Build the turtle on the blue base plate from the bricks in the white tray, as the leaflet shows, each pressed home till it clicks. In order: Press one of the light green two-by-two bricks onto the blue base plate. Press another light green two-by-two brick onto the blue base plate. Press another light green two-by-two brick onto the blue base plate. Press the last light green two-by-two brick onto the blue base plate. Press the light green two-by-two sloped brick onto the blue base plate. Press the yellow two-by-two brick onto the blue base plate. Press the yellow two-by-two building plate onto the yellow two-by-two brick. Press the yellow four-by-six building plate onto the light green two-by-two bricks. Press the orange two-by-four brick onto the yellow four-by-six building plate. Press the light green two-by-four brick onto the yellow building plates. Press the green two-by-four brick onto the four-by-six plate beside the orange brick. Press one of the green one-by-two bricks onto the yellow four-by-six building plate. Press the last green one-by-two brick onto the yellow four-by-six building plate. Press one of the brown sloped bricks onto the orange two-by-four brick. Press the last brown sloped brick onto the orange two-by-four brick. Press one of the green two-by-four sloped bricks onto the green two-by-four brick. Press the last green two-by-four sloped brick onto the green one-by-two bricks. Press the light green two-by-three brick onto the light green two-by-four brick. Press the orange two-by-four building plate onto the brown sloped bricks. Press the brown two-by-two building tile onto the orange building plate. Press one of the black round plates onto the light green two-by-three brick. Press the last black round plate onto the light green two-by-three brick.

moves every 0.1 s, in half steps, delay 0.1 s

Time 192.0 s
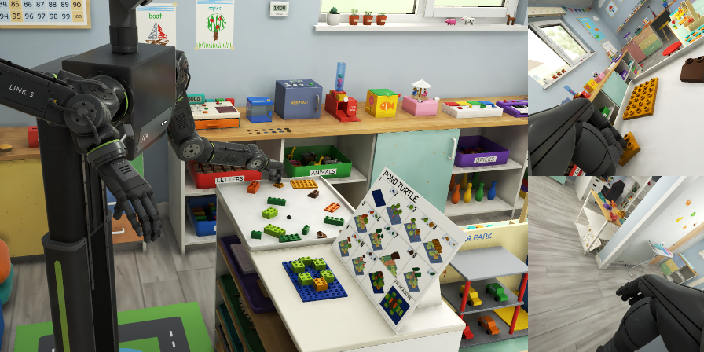C523 R448617473500600500580500440081t513490603i518589604m503590605r489590602l476588586e357555498 L523717749520595523439531427000t518463568i515461604m505463563r492467556l481468550e445656679

L497504476
L496504474i500499500
L495504472
L496504474i499498501
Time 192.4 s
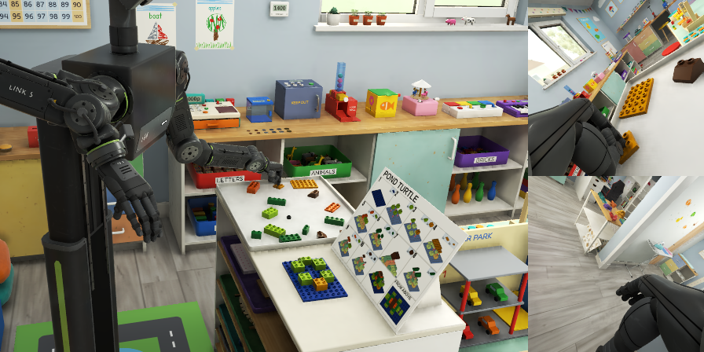C523 R448617473500600500580500440081t513490603i518589604m503590605r489590602l476588586e357555498 L523717745520595523439531427000t518463568i515461604m505463563r492467556l481468550e443658676

L497504482i499498501
Li499498501
L501500497
L502494499
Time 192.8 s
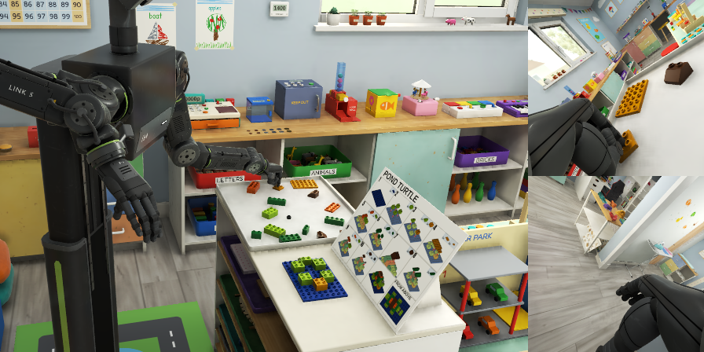C523 R448617473500600500580500440081t513490603i518589604m503590605r489590602l476588586e357555498 L522717742520595524439531427000t518463568i514458605m505463563r492467556l481468550e442659674

L502482499i500501500
L500468500i500501500
L500454500
L498450501
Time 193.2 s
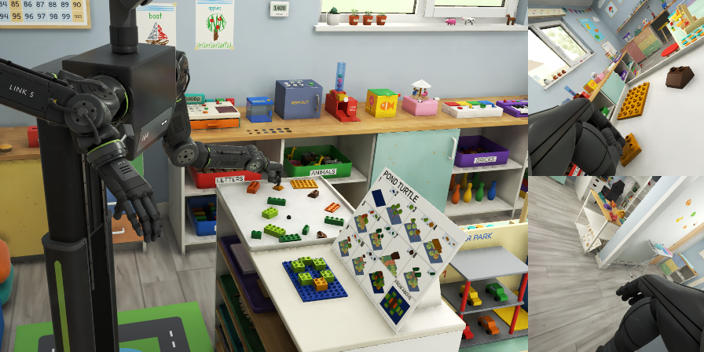C523 R448617473499600500580500440081t513490603i518589604m503590605r489590602l476588586e357555498 L523714742520595523439531427000t518463568i514459605m505463563r492467556l481468550e440659674

L500464500
hold
L500496500
hold
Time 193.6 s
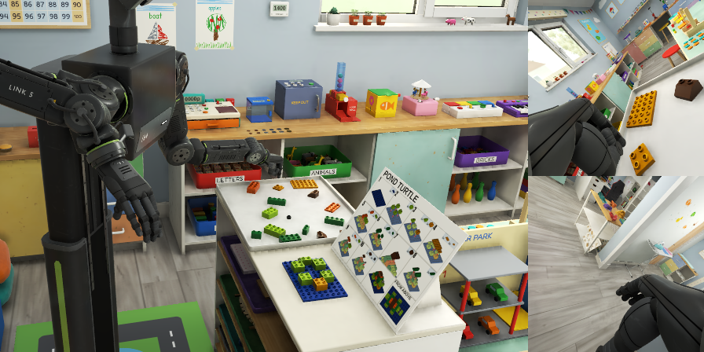C523 R448617473500600500580500440081t513490603i518589604m503590605r489590602l476588586e357555498 L522707741520595523439531427000t518463568i514459605m505463563r492467556l481468550e437659675

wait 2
Lt500499502i500498501
Lt499501515i498486503
Lt497516532i498469503
Lt496536534i499459499l501499500
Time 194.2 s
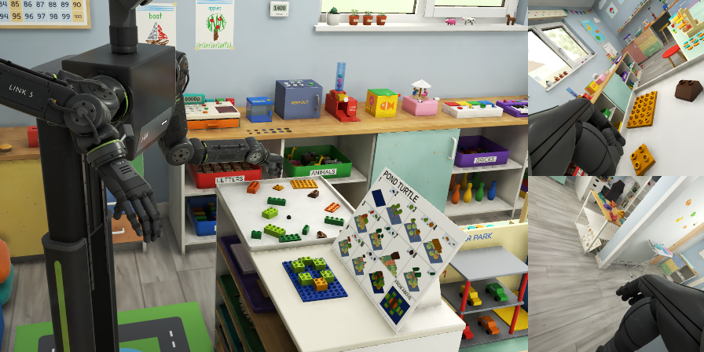C523 R448617473500600500580500440081t513490603i518589604m503590605r489590602l476588586e357555498 L522707741520595523439531427000t518463572i514456606m505463563r492467556l481468550e437659675

Lt496544520i500465496
hold
Lt499516498
Lt500507499i500497499
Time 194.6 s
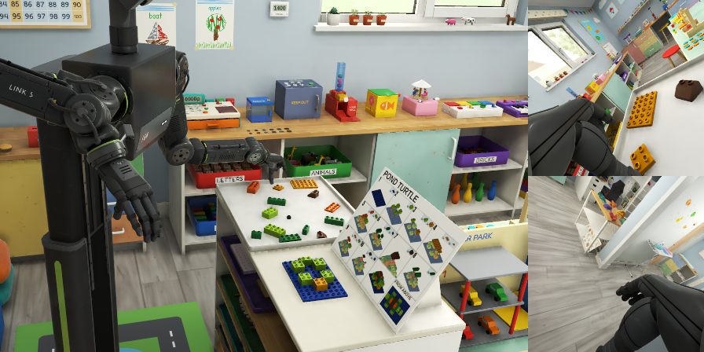C523 R448617473500600500580500440081t513490603i518589604m503590605r489590602l476588586e357555498 L522707741520595523439531427053t513504605i513414605m505463563r492467556l482467550e437659675

hold
hold
L499506507488498503500t500492501i500504501
L498508512476496505500t500488497i500509500
L497510514466494507500t500485491i500511496
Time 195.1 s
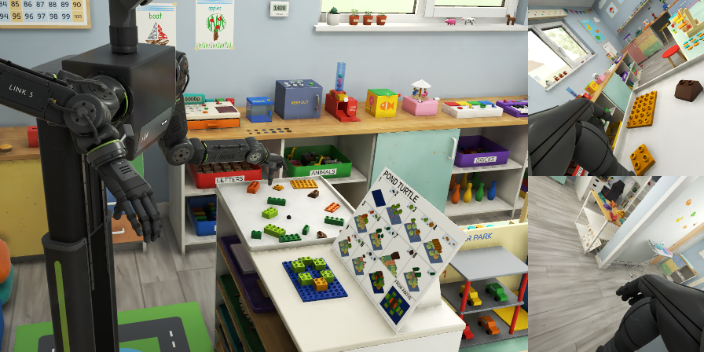C523 R448617473500600500580500440081t513490603i518589604m503590605r489590602l476588586e357555498 L522707741520595523439530427061t513510603i513411604m505463563r492467556l482467550e437658676

L497508514464494506500t500487487i500513489
L498506512462494507500t500490490i500511488
L498504512464494506500t499496494i500508491
L499502507474496504500t500497498i500503496
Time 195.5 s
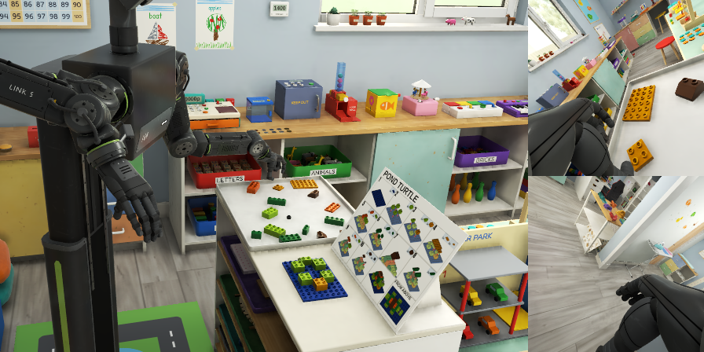C523 R448617473500600500580500440081t513490603i518589604m503590605r489590602l476588586e357555498 L522709743515599503441512420032t513491593i513430595m505463563r492467556l482467550e440654683

Li500502499
hold
hold
hold
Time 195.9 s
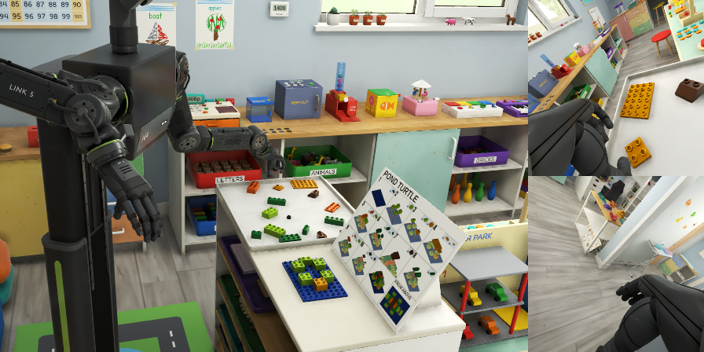C523 R448617473500600500580500440081t513490603i518589604m503590605r489590602l476588586e357555498 L522709744514599492443501418027t513488591i513434591m505463563r492467556l482467550e441652687

L506524493
L513544488
L511558489
L507556495
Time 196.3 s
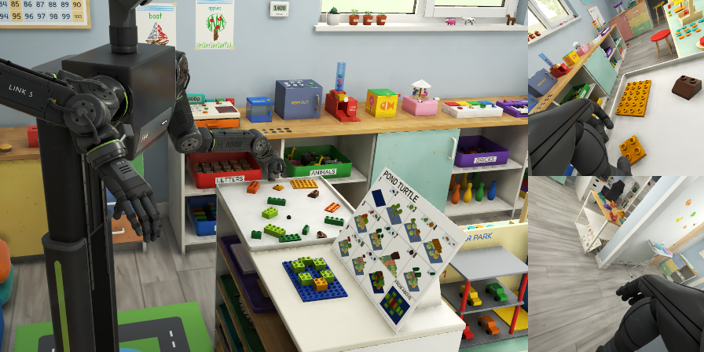C523 R448617473500600500580500440081t513490603i518589604m503590605r489590602l476588586e357555498 L523713743514599492443501418027t513488591i513434591m505463563r492467556l482467550e443652686

L502544499
L500534500500500500500
L500524500
L500518500
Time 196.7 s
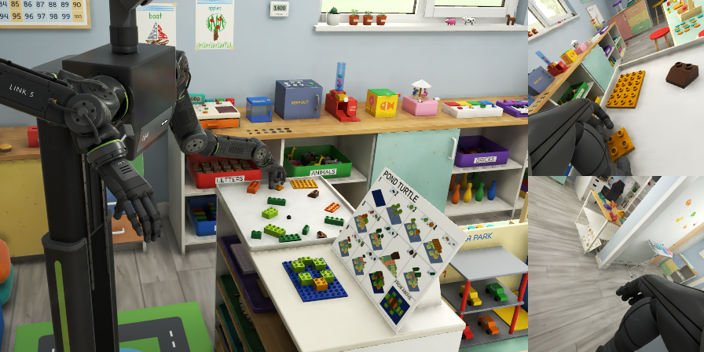C523 R448617473500600500580500440081t513490603i518589604m503590605r489590602l476588586e357555498 L523720742514599492443501418027t513488591i513434591m505463563r492467556l482467550e447652685

L500512500
hold
hold
hold
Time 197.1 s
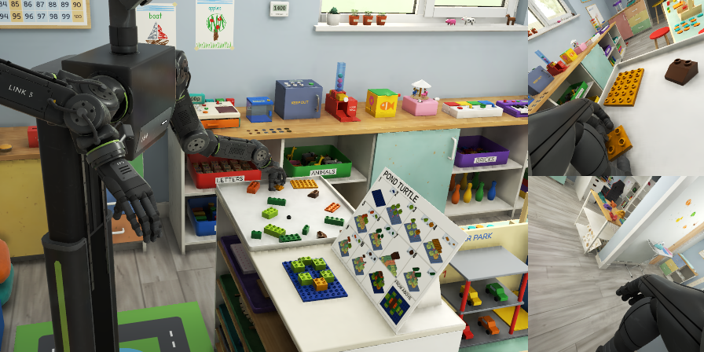C523 R448617473500600500580500440081t513490603i518589604m503590605r489590602l476588586e357555498 L523721742514599492443501418027t513488591i513434591m505463563r492467556l482467550e449652685

Lt500498500i500503500
Lt501495500i501505500
Li501505500
Li500505500
Lt500498500i500505500
hold
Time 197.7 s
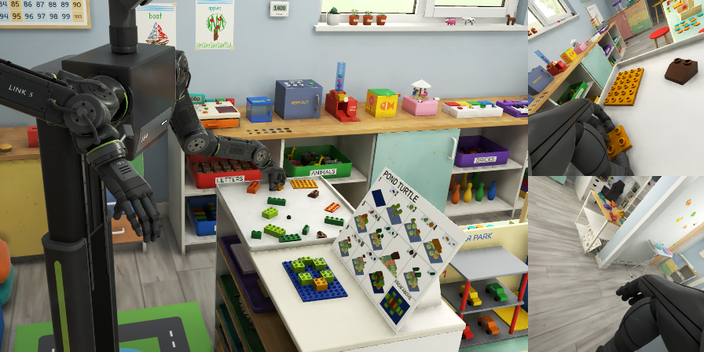C523 R448617473500600500580500440081t513490603i518589604m503590605r489590602l476588586e357555498 L523722742514599492443501418020t514484590i514439591m505463563r492467556l482467550e449652685

Lt499501500i500501500
Lt500493498i502508496m500500498r500499498l501500499
Lt501483495i503517491m500500497r500500497l501500498
Lt502476491i504521487
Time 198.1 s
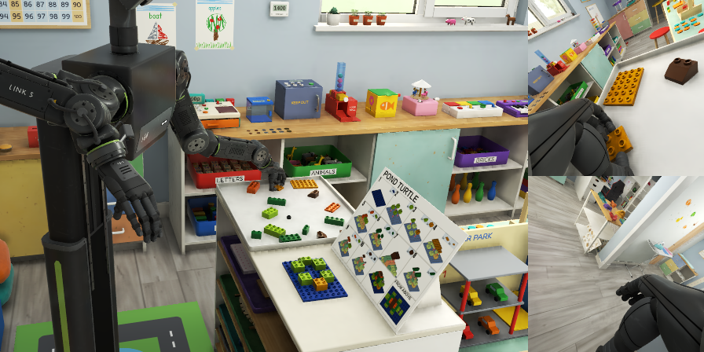C523 R448617473500600500580500440081t513490603i518589604m503590605r489590602l476588586e357555498 L523722742514599492443501418017t514483590i515443591m505463562r492466555l482467550e449652685

Lm500500497r500500498l500500498
Lt503475489i505523487r500500498l500500498
Lm500500497r500500498
L500502500t502477490i503522488r500500498l501500498
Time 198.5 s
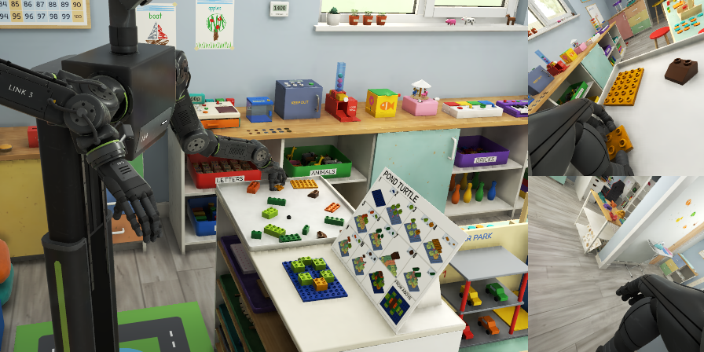C523 R448617473500600500580500440081t513490603i518589604m503590605r489590602l476588586e357555498 L523722742514599492443501418016t514481591i515442591m505463558r492466552l482467547e449652685

L500498500t502479491i504522488m500500497r500500498
L500492500t502481492i504520489r500500498l500500498
L498484501t501483492i503518490m500500498r500500498
L500476500t501485493i503516492m500500498r500499498l500500498
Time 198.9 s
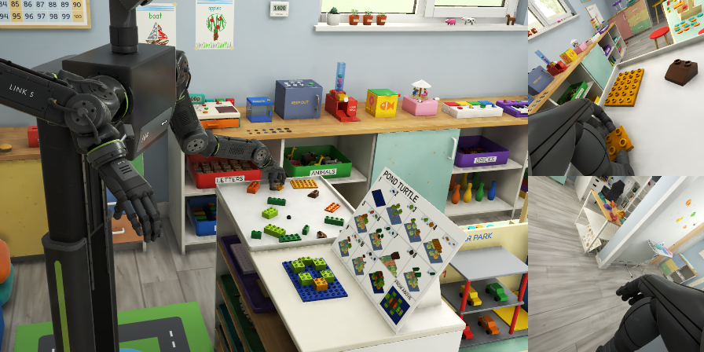C523 R448617473499600500580500440081t513490603i518589604m503590605r489590602l476588586e357555498 L523721742513599492443501418016t515481591i514442592m505463555r492467550l482467545e448652685

L500472500t501486494i503515493l500499499
L500470500t500488495i502514494m500499498r500499499l500499499
L501470502i502513494
L501478502t499489495r500499499l500499499
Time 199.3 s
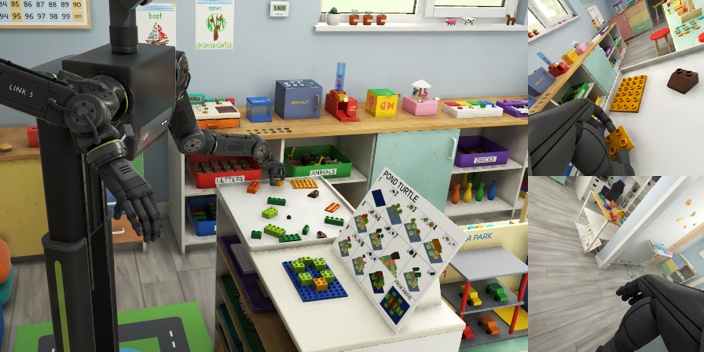C523 R448617473499600500580500440081t513490603i518589604m503590605r489590602l476588586e357555498 L523716742513599492443501418016t515481591i514442592m505463553r492466548l482466544e446653685

Li502512495
Lt500490495
Lr499499499
hold
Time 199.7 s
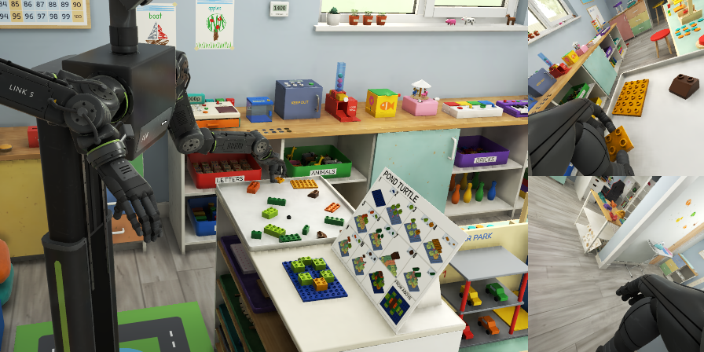C523 R448617473499600500580500440081t513490603i518589604m503590605r489590602l476588586e357555498 L523713742514599492443501418017t515481591i514442592m505462552r492465547l482465543e444653685

hold
L494496481500508500500
L492490460500516500500
L486488434500528500500e441504498
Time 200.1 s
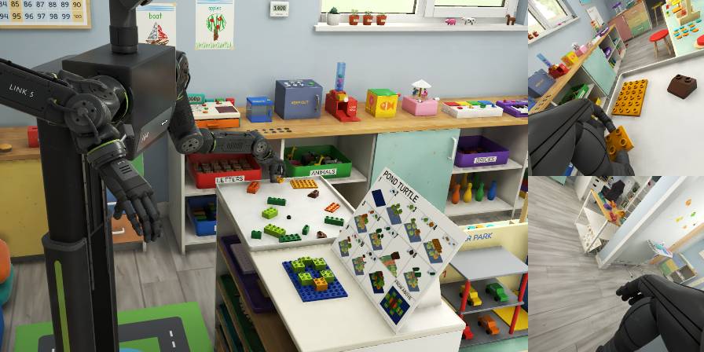C523 R448617473499600500580500440081t513490603i518589604m503590605r489590602l476588586e357555498 L523713741513599492441501419017t515481591i514442592m505462552r491464547l482465543e444653685

L484492414500534500500
L483496399498542501500
L485498389498544501500
L488500384497546499500
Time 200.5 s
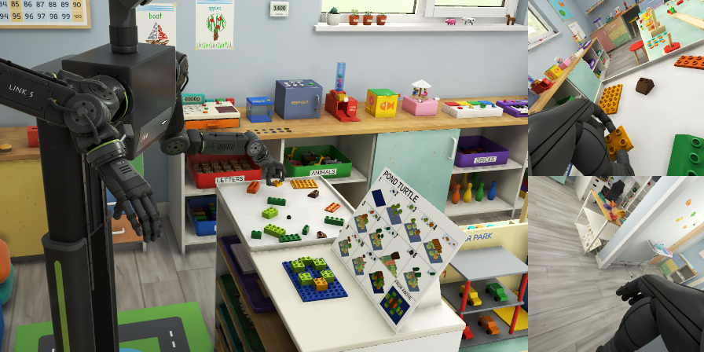C523 R448617473499600500580500440081t513490603i518589604m503590605r489590602l476588586e357555498 L521711727511599490426501433016t515481591i514442592m505462552r491464547l482465543e434654684

L489500382497548499500
L491500381497548499500
L493500382498548501500
L496500383498548501500
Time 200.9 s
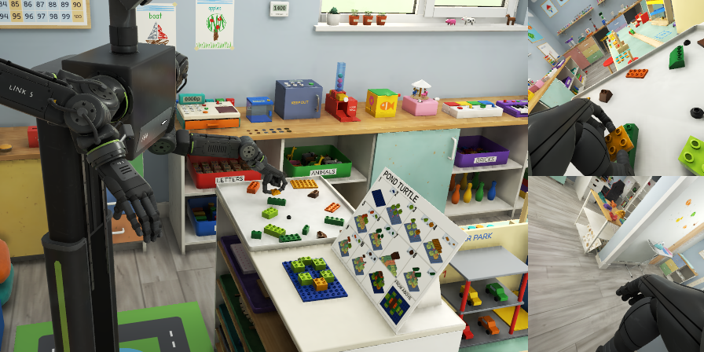C523 R448617473499600500580500440081t513490603i518589604m503590605r489590602l476588586e357555498 L519710707508599487411501455016t515481591i514442592m505462552r491464547l482465543e425653683

L498500382498548501500
L501500381497548499500
L504500382497548499500
L506500381498548501500
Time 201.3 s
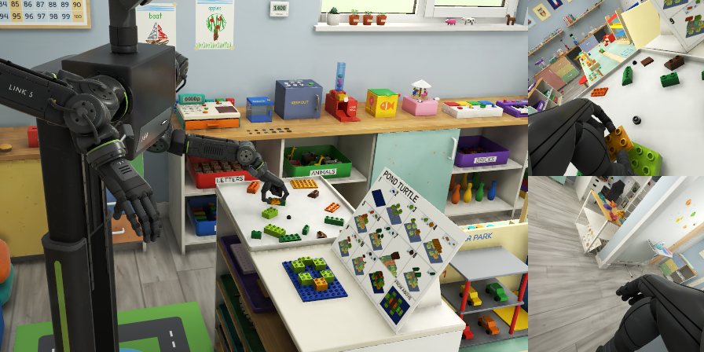C523 R448617473500600500580500440081t513490603i518589604m503590605r489590602l476588586e357555498 L518710687504599486402501481016t515481591i514442592m505462552r491464547l482465543e421652684

L508500382498548501500
L513498383498548501500
L515498384498548501500
L520500384498546501500
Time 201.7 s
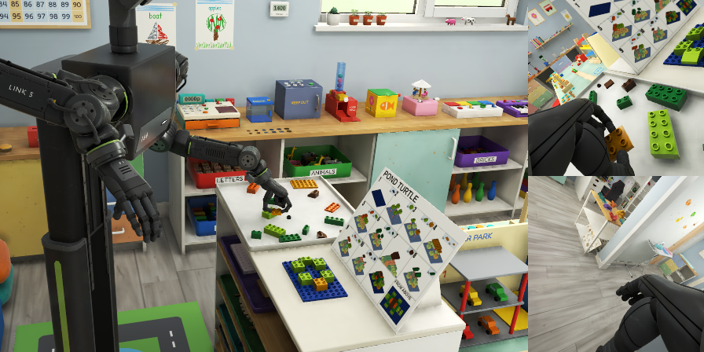C523 R448617473500600500580500440081t513490603i518589604m503590605r489590602l476588586e357555498 L520709667500599485400501508016t515481591i514442592m505462552r491464547l482465543e424652685

L522500383498546501500
L524500384498546501500
L524498384498548501500
L530498387497548499500
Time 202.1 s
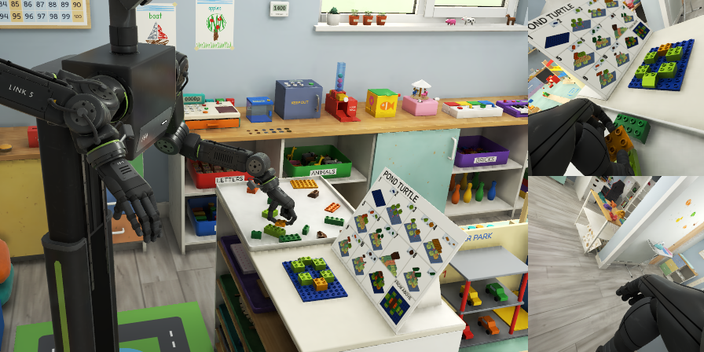C523 R448617473500600500580500440081t513490603i518589604m503590605r489590602l476588586e357555498 L523709647495599485406500534016t515481591i514442592m505462552r491464547l482465543e433653684

L531498386497548499500
L534498387497548499500
L537498388500548500500e586512452
L539498389500546500500
